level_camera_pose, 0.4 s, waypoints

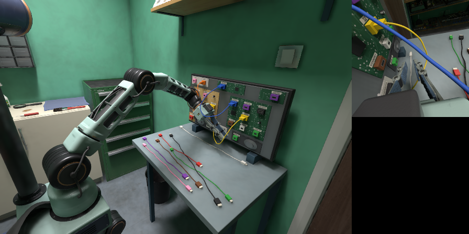R 242 379 719, 59 61 -54, -68 2 -73, 23. Base. Camera 488, 1 37 93, 100 -2 0
R561595430559561446432502427023 B500500500

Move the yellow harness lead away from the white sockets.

R572607420559561447432502427023
